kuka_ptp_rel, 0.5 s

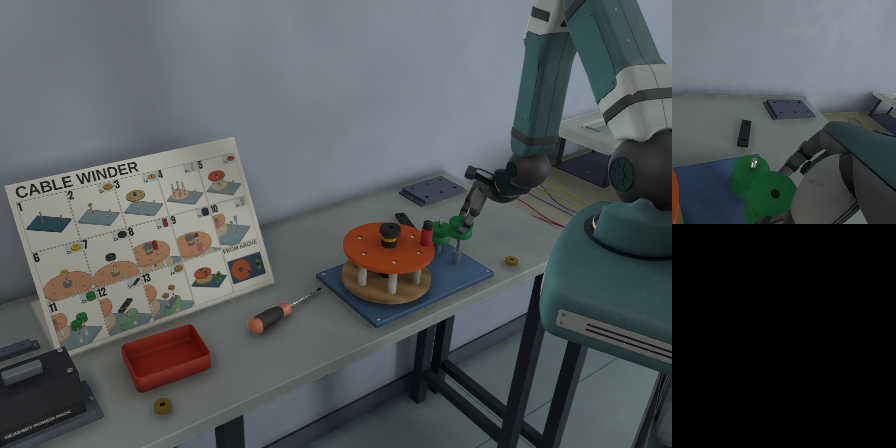R joints 42 40 141 -44 36, 393 -258 119, 37 14 -92, 34 -94 -1, 30, tips 15 15 124, 15 76 126, 6 45 62. Torso joints 792. Base. Camera 41 937 787, 42 -76 -49, -86 -50 3

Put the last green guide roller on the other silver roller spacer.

PTP_REL {A1 0.07, A2 1.60, A3 -0.70, A4 -0.65, A5 0.61}
GRIP(14.8)
